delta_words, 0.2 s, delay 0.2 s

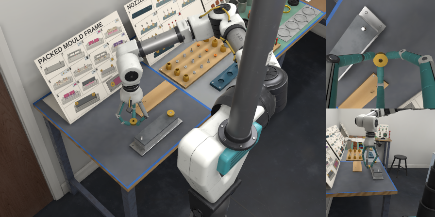R -108 1299 994, 0 100 0, -85 0 53, 25, tips 0 -19 198, 16 10 199, -16 9 199. Base. Camera 2182, 0 78 63, 100 -1 0

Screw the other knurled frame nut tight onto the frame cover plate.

R right 33 up 8 near 60 ccw 29 close 15t500508497i488493496m513493495 B500500500
